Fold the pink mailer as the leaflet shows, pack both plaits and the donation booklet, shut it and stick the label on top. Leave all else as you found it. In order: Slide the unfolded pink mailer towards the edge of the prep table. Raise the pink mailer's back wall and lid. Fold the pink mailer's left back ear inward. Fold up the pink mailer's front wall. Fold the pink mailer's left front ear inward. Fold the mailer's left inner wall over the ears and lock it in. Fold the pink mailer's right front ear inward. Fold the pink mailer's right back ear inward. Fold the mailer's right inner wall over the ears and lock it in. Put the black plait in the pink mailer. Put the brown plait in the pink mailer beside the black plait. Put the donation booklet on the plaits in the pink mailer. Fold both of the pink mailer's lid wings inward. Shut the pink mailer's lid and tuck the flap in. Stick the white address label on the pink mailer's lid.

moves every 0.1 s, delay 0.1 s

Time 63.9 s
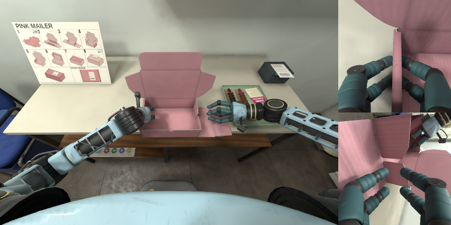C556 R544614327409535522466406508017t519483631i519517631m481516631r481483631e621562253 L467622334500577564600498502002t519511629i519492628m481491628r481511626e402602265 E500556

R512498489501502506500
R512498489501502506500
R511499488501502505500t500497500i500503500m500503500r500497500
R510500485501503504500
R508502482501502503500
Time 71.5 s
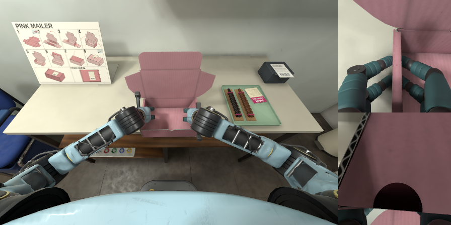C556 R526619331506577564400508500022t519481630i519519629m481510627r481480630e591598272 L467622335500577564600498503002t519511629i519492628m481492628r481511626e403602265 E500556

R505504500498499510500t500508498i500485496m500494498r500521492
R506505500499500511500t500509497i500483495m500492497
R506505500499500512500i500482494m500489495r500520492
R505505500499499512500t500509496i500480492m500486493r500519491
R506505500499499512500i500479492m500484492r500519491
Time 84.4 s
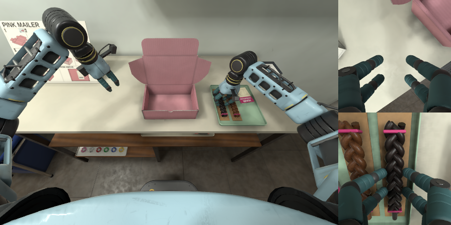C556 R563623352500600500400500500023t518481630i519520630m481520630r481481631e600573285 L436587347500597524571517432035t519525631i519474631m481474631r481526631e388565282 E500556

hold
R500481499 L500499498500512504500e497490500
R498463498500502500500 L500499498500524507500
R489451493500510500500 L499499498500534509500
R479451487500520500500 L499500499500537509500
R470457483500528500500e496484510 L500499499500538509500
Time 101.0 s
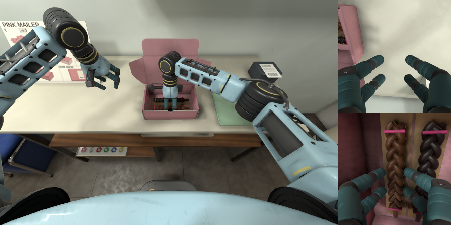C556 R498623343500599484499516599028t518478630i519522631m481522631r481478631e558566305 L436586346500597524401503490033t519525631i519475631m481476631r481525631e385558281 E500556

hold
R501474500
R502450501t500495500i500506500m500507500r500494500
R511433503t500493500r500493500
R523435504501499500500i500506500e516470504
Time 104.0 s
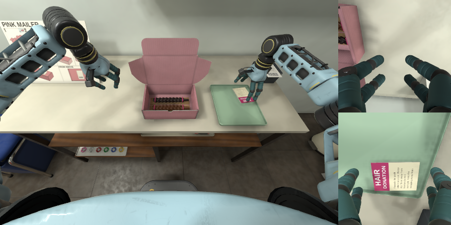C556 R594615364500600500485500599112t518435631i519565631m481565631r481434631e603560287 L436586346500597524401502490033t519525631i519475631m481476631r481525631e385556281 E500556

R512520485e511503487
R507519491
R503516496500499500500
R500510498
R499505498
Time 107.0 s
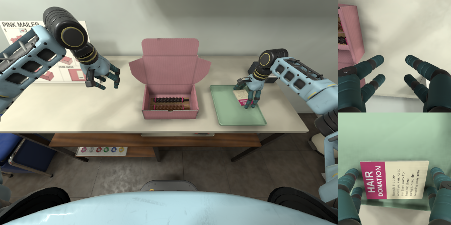C556 R596625362500600500485500599112t518435631i519566631m481565631r481434631e603563286 L436586346500597524401502490033t519525631i519475631m481476631r481525631e385557282 E500556

hold
Rt500505500i500494500m500495500r500506500
hold
Rm500495500
Rt500504501i500495502m500495502r500506502
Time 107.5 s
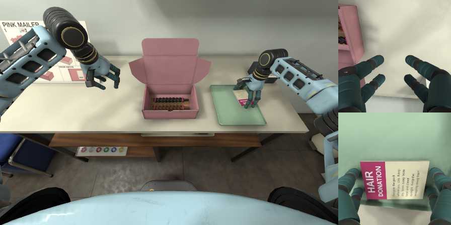C556 R596625362500600500485500599111t518436630i519563630m481564630r481436630e603563286 L436586346500597524401502490033t519525631i519475631m481476631r481525631e385557282 E500556

Rt500507502i500489503m500489503r500511503
hold
Rt500507502
R500503500
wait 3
R500485499
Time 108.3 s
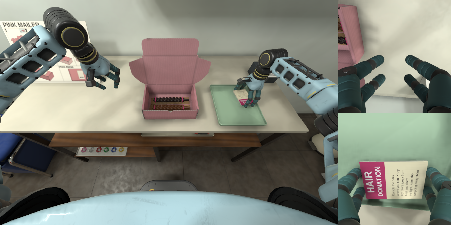C556 R596625363500600500485500599103t518440631i519559632m481559632r481440631e603563286 L436586346500597524401503490033t519525631i519475631m481476631r481525631e385557282 E500556

R498468499
R490453495500497500500
R478450489500494500500e507482496
R461458483500490500500
R448469478500486500500
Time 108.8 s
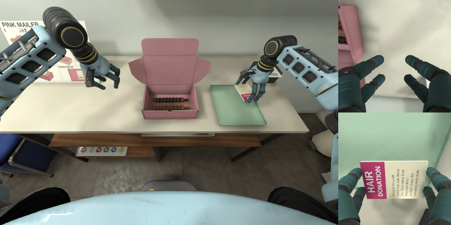C556 R590610360500600501480499598101t518441632i519558632m481558632r481441631e606557284 L436586346500597524401502490033t519525631i519475631m481476631r481525631e384557281 E500556

R439477475500484500500
R435481474500483500500
R434482473499482501500
R434483473499482501500e490498511
R433483473499481501500e486496515
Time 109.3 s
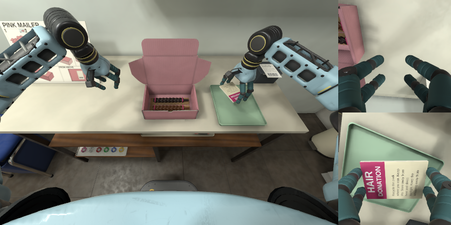C556 R561601349500600501455499589101t518441632i519558632m481558632r481441631e605557285 L436586346500597524401502490033t519525631i519475631m481476631r481525631e385557281 E500556

R433485475499480500500
R434488481499475500500
R435492488500470500500
R440495495500466501500
R443498499500465501500
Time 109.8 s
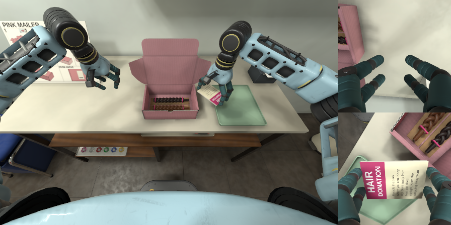C556 R537597343500600501427500569101t518441632i519558632m481558632r481441631e595556294 L436586346500597524401502490033t519525631i519475631m481476631r481525631e385557281 E500556

R447500502500465501500
R447502503500465500500
R444503504500465500500e456495520
R440504506501465500500
R436506508501467501500
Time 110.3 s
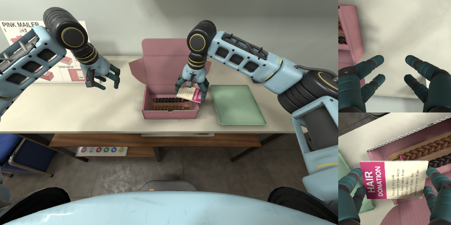C556 R514598345500600500403500525101t518441632i519558632m481558632r481441631e577555303 L436586346500597524401502490033t519525631i519475631m481476631r481525631e385557281 E500556

R437508510501472501500
R454507507501481501500
hold
hold
hold
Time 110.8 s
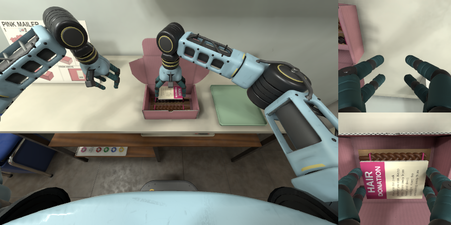C556 R497600348500600500400500498101t518441632i519558632m481558632r481441631e562554307 L436586346500597524401503490033t519525631i519475631m481476631r481525631e385556281 E500556

hold
R500499500
hold
hold
hold
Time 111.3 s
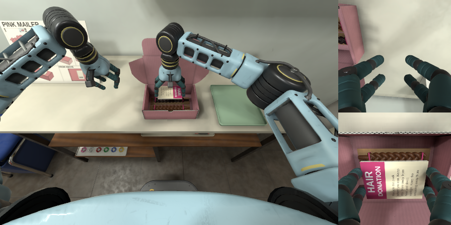C556 R497600348499600501400499499101t518441632i519558632m481558632r481441631e562554307 L436586346500597524401503490033t519525631i519475631m481476631r481525631e385557281 E500556

R501515500
R501529501
R501538501
R501537501
R501530500
R501523500
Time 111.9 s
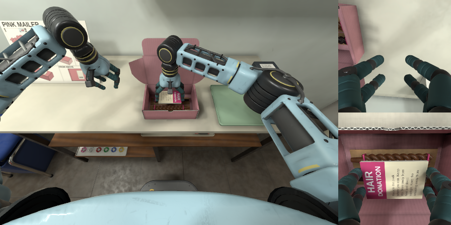C556 R497612349499600500400499499101t518441632i519558632m481558632r481441631e561560306 L436586346500597524401503490033t519525631i519475631m481476631r481525631e385557281 E500556

R501519499
R501515499
R501510499
R501505499500500500500t500503500i500495501m500495501r500505501
Rt500501500i500498500m500498500r500502500
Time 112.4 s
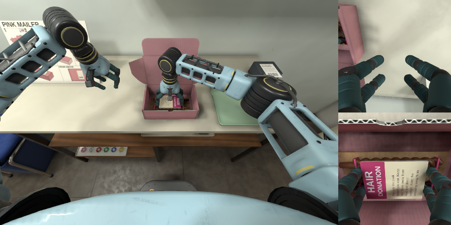C556 R497619349500600500400500499101t518441632i519558632m481558632r481441631e561563305 L436586346500597524401503490033t519525631i519475631m481476631r481525631e385557281 E500556

Rt500499500i500501500m500501500r500499500
Rt500497500i500503500m500503500r500497500
Rt500495500i500505500m500505500r500495500
hold
Ri500504500m500504500r500497500
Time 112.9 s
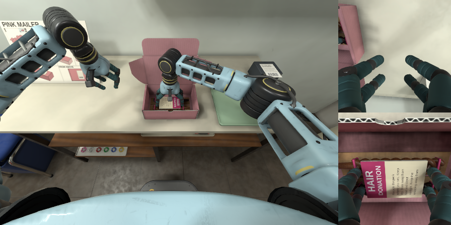C556 R497619349500600500400500499112t518435631i519563631m481563631r481436631e561563305 L436586346500597524401503490033t519525631i519475631m481476631r481525631e385557281 E500556

Rt500499500r500498500
Rt500499500i500502500m500502500
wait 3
R501475499 L505495501498511501500
R502452499500499500500t500505500i500495500m500495500r500505500e501476504 L509490503497522502500
R510435500500493500500t500503501i500495502m500495502r500505502 L513486504495530502500
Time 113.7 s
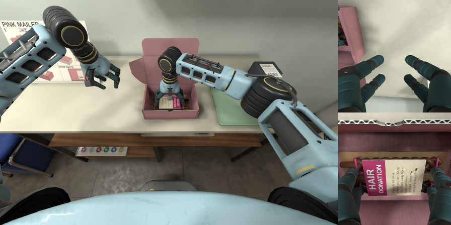C556 R497613349500600501400500498112t518435631i519565631m481565632r481435631e561561306 L437585346502597522400502500033t519525631i519475631m481476631r481525631e386556282 E500556

R519434500499486501500t500504500i500496500m500496500r500504500 L514485504494532502500
R531442501499477502500t500511499i500490499m500490499r500511499 L514484505494533503500
R540452501498470502500r500510499 L514485505494533503500
R545460502498466502500t500511499i500491499m500491499r500510499 L515485505495533502500e517487517
R547464502498464503500t500512500i500490499m500490499r500511499 L515485505495533502500e517484516
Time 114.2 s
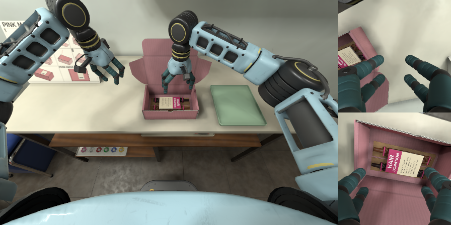C556 R509590350497600499405497467088t518448631i519553631m481553631r481447631e571551305 L443579349507599511411501545033t519525631i519475631m481476631r481525631e392553289 E500556

R548466502498463503500t500513501i500489500m500489500r500512500 L514485505495533502500
R548467503498463503500t500513500i500488500m500488500r500512500 L514485505494533502500
R545469506499463503500t500512500i500488500m500488500r500513500 L514485505494533502500
R541472510501464504500t500512500i500488500m500488500r500512500e518478492 L514485505494533502500e519465510
R533475516503464506500t500512500i500488500m500488500r500512500 L514486508495533501500e520462509
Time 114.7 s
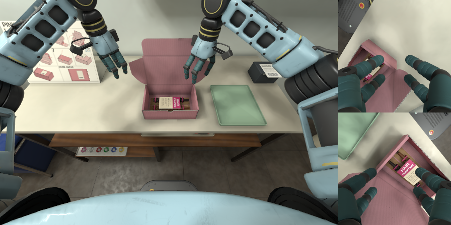C556 R527577352494600495435492424054t518467631i519537631m481537631r481464631e581545302 L449573351507600499442505581033t519525631i519475631m481476631r481525631e400546295 E500556

R527479523504465508500t500505500i500488500m500488500r500511500 L513485512497532499500e521466508
R520483529505465511500t500504500i500495500m500495500r500505500 L512487521500531495500e525480510
R516487534506466512500t500502500i500495500m500495500r500505500 L513490530502530490500
R513489537507466513500t500503499i500497499m500497499r500503499 L512494541505528485500
R511490535508468512500t500505499i500492499m500492499r500507499 L512496545507524482500
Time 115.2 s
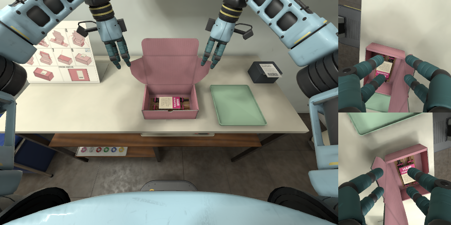C556 R536569366479598495486492401034t518476631i519526631m481527631r481475631e580540302 L455568363516598494487508599033t519525631i519475631m481476631r481525631e411536300 E500556

R507493524506477509500t500502500i500497500m500497500r500502500 L508499534506516485500
Rt500504500i500494499m500494499r500506499 L504500518
Rt500498501i500501501m500501501r500498501
R500499499
L499500499501500500500
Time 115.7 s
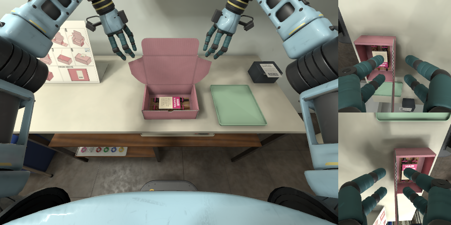C556 R538568371474596495502496400030t518477631i519523631m481523631r481477631e575539303 L456568369526596496498505600033t519525631i519475631m481476631r481525631e417537302 E500556

Rm500501500 L500500499
Ri500501500 L500500499
hold
hold
R499499498 L499500497
hold
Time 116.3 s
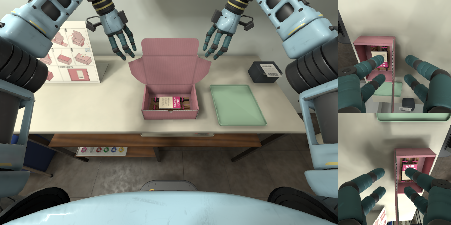C556 R537568371474596496501496400032t518476631i519524631m481524631r481476631e574539303 L456568370526597496498505600033t519525631i519475631m481476631r481525631e417537302 E500556

hold
hold
R500500498
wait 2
R497512497t500503499i500495499m500496499r500504499 L504511498t500498499i500503499m500503499r500497499
R494524496501500500500t500507498i500490497m500491497r500510497 L507523497501500500500t500494499i500508498m500508498r500492498
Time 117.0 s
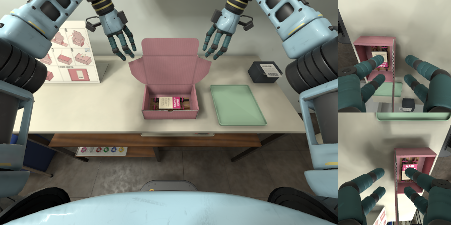C556 R537570371474596496501496400029t518477631i519523631m481523631r481477631e575539304 L457570369526597496498504600031t519524631i519476631m481477631r481524631e416538302 E500556

R491533495t500502499i500498499m500498499r500503499 L510533496t500495500i500505500m500504500r500496500
R491534495502500500500t500504499i500495499m500495499r500506499 L510535496502500500500t500499500i500503500m500502500r500498500
R493525496t500499501i500500501m500501501r500499501 L507525497t500496499i500507499m500507499r500493499
Rt500503499i500495499m500495499r500505499 Lt500499500i500501500m500501500r500499500
Rt500498501i500502501m500503501r500498501 Lt500496499i500505499m500505499r500495499
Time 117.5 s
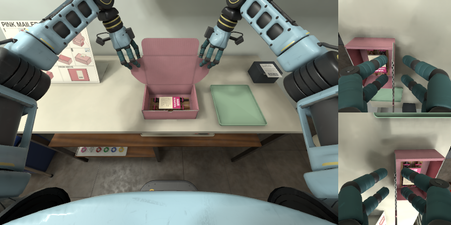C556 R534581370474597497501498400019t518481630i519517630m481517630r481483630e579546303 L460581369526597498498503600018t519518630i519483630m481483630r481517630e413544302 E500556

Rt500502500i500497500m500497500r500503500 Lt500500501i500500501m500500501r500500501
Rt500502501i500498501m500499501r500502501 L500500498t500497499i500506499m500505499r500495499
Rt500504501r500503501 Lt500497501i500502501m500502501r500498501
Rt500504501i500497501m500497501r500503501 Li500503501m500502501r500497501
Rt500505500i500496500r500504500 Lt500497501i500502501m500502501
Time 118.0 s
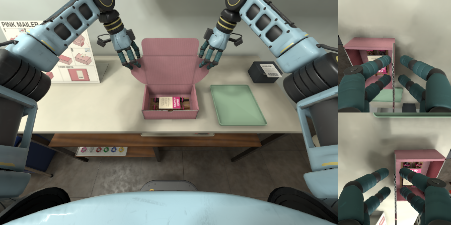C556 R534581370474597497501498400014t518484631i519515631m481516631r481485631e579546303 L460581369526597498498503600012t519515631i519487630m481486630r481514630e413544302 E500556

Rt500506500i500496500m500496501r500505500 Lt500496501i500503501m500503501r500497501
Rt500506500i500495500m500496500r500505500 Lt500495500i500504500m500504500r500496500
Rt500505500i500496500m500495500r500505500 Lt500495500i500505500m500504500r500495500
Rt500506500i500496500m500495500r500505500 Lt500494500i500505500m500505500r500495500
Ri500495500m500495500r500505500 Lt500495500i500505500m500504500r500495500
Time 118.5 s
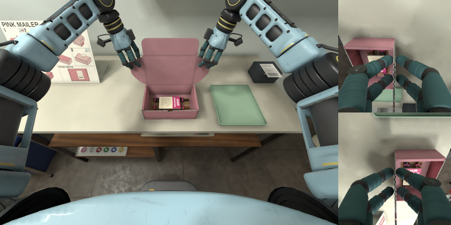C556 R534581370474597497501498400001t518492631i519509631m481510631r481492631e579546303 L460581369526597498498503600001t519509631i519491631m481491631r481509631e413544302 E500556

Rt500501500i500501500m500495500 Lt500499500i500501500m500500501r500495500
Rt500503498i500495498m500496498r500504498 Lt500497498i500506497m500505498r500496498
Rt500507496i500490495m500491495r500508495 Lt500494496i500511494m500510495r500491495
Rt500510495i500485493m500487493r500513493 Lt500491496i500515493m500514493r500488494
Rt500509496 Li500513494
Ri500487494 Lm500512494r500489494
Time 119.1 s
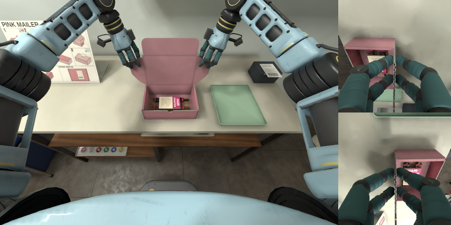C556 R534581370474597497501498400000t518494631i519508631m481508631r481494631e579546303 L460581369526597498499503600000t519507631i519493631m481492631r481507631e413544302 E500556

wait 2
R500499494500513500500 L501499494500488500500e492498497
R499499490500525500500 L501499490500476500500
R498499486501534500500 L503498486501466500500
R496499485501537500500e523502489 L504498485501463500500
R495499485500538500500 L505499485501462500500
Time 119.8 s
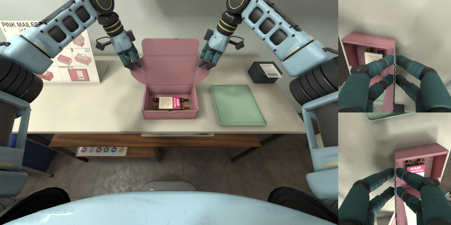C556 R534581367475597505475499403000t518494631i519508631m481509631r481494630e586548300 L460581366524597505472502596000t519507631i519493631m481492631r481507630e406544299 E500556

R493500486500538500500 L507499487500462500500
R492500487500539500500 L508499488500461500500e492497495
R490499488500539500500 L510499488500461500500e496495497
R489499489500539500500 L511499489501461500500e500492499
R488499490500538500500 L512499490501462500500e503494501
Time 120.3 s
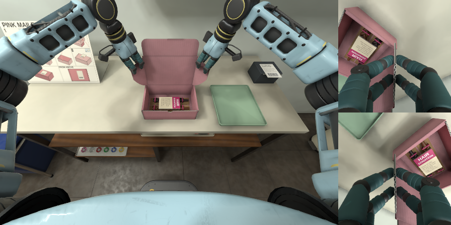C556 R531581362482597518427499431000t519494631i519508631m481508631r481494631e591548297 L463581362517597518426500567000t519507631i519493631m481493630r481507630e402543296 E500556

R488500491501538500500 L512499491501462499500
R487500491502538501500 L513499492502462499500
R486500492503538501500 L514500492502462499500
R486501491504537501500 L514501492504463499500
R488503487509531502500 L512503487509469498500
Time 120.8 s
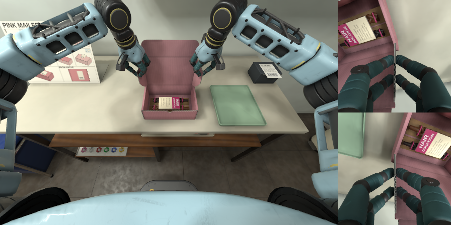C556 R527582359494596527402500479000t518494631i519508631m481508631r481494631e588547299 L467582359505596526402500519000t519507631i519493631m481493630r481508631e405542298 E500556

R491507481515523502500 L509507482516478498500
R495511476522513502500 L505511476522487499500e482503490
R498515473526505501500 L502515473526495500500e478505487
R499519473528501500500 L501518472528499500500
R500522474529499500500e521514483 L501520473529501500500
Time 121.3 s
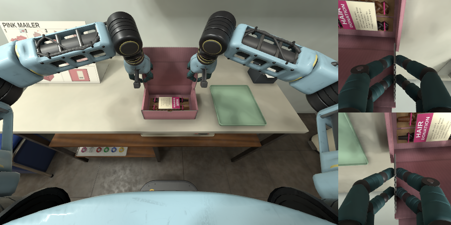C556 R525585352501586552400499505000t518494631i519508631m481508631r481494631e595550295 L469585352497586551400501493000t519507631i519493631m481493630r481508630e399543295 E500556

R499524476529499500500 L501523475529501500500
R499526477529499500500 L501525477529501500500
R499527479529499501500 L502526479529500499500
R499529481529499501500 L502527481529500499500t500492496m500510495
R499530483529500501500 L502528483529500499500
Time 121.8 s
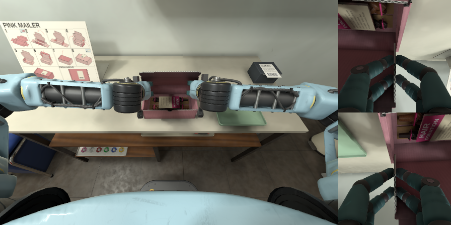C556 R525594344501557582400497503000t518494631i519508631m481508631r481494631e600559290 L469595343497558582400503495000t519507631i519493631m481493630r481508630e396552293 E500556

R499529485527500500500 L501527485528500500500
R499521489520500500500 L501519489520500500500e513521506
R499512493 L501510493
L501503497
hold
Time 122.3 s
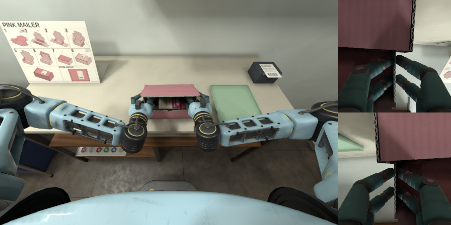C556 R525602339501531595400494502000t518494631i519508631m481508630r481494631e599568288 L470602338498532595400505496000t519507631i519493631m481493630r481508630e400559295 E500556

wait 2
Rt500504498i500494497m500494497r500506497 Lt500496498i500506497m500505498r500494498
Rt501500500i500499500m500501500r500499500 Lt500501500i500501500m500499500r500500501
Rt500498500i500502500m500502500r500498500 Lt500502500i500498500m500498500r500502500
Rt500496500i500504500m500504500r500496500 Lt500504500i500496500m500496500r500504500
Rt500491500i500509500m500509500r500492500 Lt500507500i500491500m500492500r500508499
Rt500490499i500507500m500506500r500491500 Lt500508499r500508499
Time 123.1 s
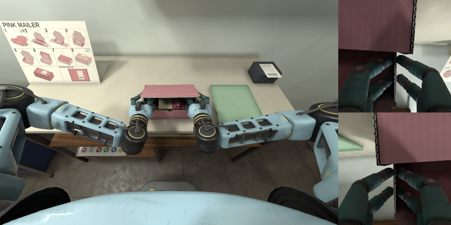C556 R524602339501531595400495502005t518490631i519511631m481511631r481490631e598568289 L470602338497531595400505496004t519512631i519491631m481491630r481511631e400559295 E500556

Rt500492499r500494500 Lt500506500m500494501r500505500
Rt500497499 Lr500501500
Rt500501500m500501500 Lt500500501
Lt500498500
R500498494504500500500e498499502 L500498494504500501500
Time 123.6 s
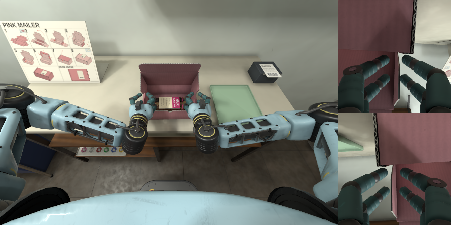C556 R524602339501531595400495502018t518482631i519517631m481516631r481483631e598568289 L470602338497531595400505496018t519518631i519483631m481484631r481517631e400559295 E500556

R500497485510500499500 L500496485510500501500
R499494475516501499500 L501494476516500501500
R499493470520501499500 L501493470520499501500e514525502
R511494477519505499500t500498500i500502500m500502500r500498500e499523490 L489494476519498498500t500502500i500498500m500497500r500502500e498527491
R534497493514511499500e514517479 L466497490515496494500e468523471
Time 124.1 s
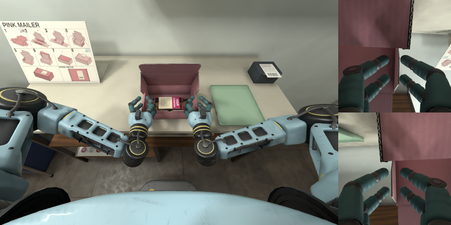C556 R525600331502511599400496503018t518483631i519517631m481517631r481483631e596573289 L470600330497512599400504496017t519517631i519483631m481483631r481517631e403566295 E500556

R550493513505516496500t500495500i500505500m500505500r500495500e524501477 L450499507508498488500t500504500i500496500m500496500r500504500e443509451
R553484532494518492500e525482485 L446498521500502480500m500497500e433492438
R542473545483516489500t500494500i500507500m500506500r500494500e517470497 L454496529493507475500t500504500i500496500m500496500r500504500
R529464552474513487500i500505500m500505500e506464508 L466495532488511472500
R516457548470507485500t500496500i500505500m500505500r500495500e501461513 L477494532485513471500t500503500i500496500m500496500r500504500
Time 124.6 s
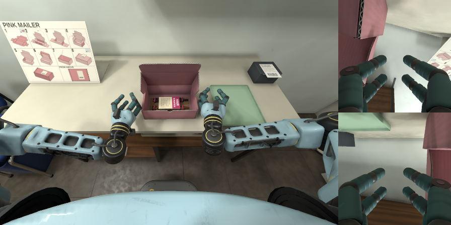C556 R544593344525518595403509524032t518476631i519524631m481523631r481476631e604567284 L452599338503512599405531499027t519522631i519478631m481478631r481521631e380563274 E500556

R506452536468500483500r500497500 L484495532482514471500
R497451520469492482500 L487496533479515474500t500503500i500496500m500497500r500504500
R492452507471485481500 L490498534476516477500
R490455498473482481500 L493499533474517481500t500503500i500497500m500497500r500503500
R490458494475480482500 L497500532473517486500
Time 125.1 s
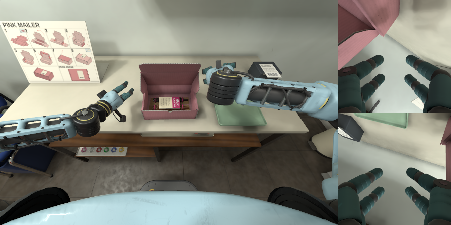C556 R544575353526550583409542504037t518473631i519527631m481526631r481474631e603551288 L447600352531535588421562502035t519526631i519474631m481474631r481526631e373553260 E500556

R491464493479482484500 L499498528476515489500
R494476494486488490500 L501495520485510493500e505485515
Re498492502 Le502498506
Le501510499
Le500517496
